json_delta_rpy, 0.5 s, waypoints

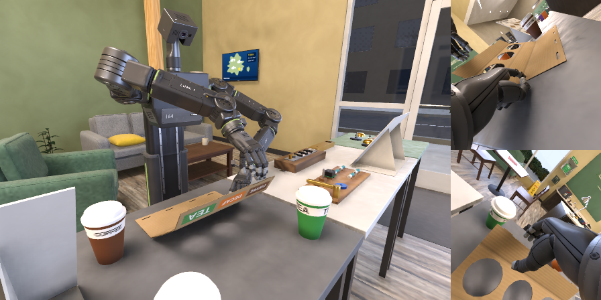R 619 -38 166, 10 1 -99, 99 11 10, 54, tips 12 6 105, 17 73 105, 4 72 105, -11 73 102, -23 75 92. L 444 51 -12, 17 -29 -94, -50 80 -33, 0, tips 27 -65 80, 24 -94 101, 5 -34 54, -8 -32 49, -18 -32 46. Base. Camera 1048 -441 387, -78 57 -26, 59 81 0

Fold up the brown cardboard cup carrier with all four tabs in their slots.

{"right": {"position": {"x": 88.8, "y": -58.2, "z": 6.9}, "rotation": {"roll": 0.2, "pitch": -0.1, "yaw": 0.0}, "grip": 0.81, "thumb": {"thumb_x": -0.1, "thumb_y": -5.8, "thumb_z": 0.0}, "index": {"index_x": 0.0, "index_y": 4.9, "index_z": 0.2}, "middle": {"middle_x": 0.0, "middle_y": 6.2, "middle_z": 0.0}, "ring": {"ring_x": 0.0, "ring_y": 6.0, "ring_z": 0.0}, "little": {"little_x": 0.2, "little_y": 5.2, "little_z": -1.2}}, "left": {"position": {"x": -0.7, "y": 1.9, "z": -10.5}, "rotation": {"roll": 2.2, "pitch": 1.1, "yaw": 0.3}, "thumb": {"thumb_x": -0.2, "thumb_y": 0.0, "thumb_z": 0.0}, "index": {"index_x": -3.3, "index_y": 31.2, "index_z": 5.1}, "middle": {"middle_x": 0.0, "middle_y": 0.7, "middle_z": 0.0}, "ring": {"ring_x": 0.0, "ring_y": 0.4, "ring_z": 0.2}, "little": {"little_x": 0.2, "little_y": -0.1, "little_z": 0.1}}, "base": {"forward": 0.1, "left": 0.3, "turn_left": 0.0}}
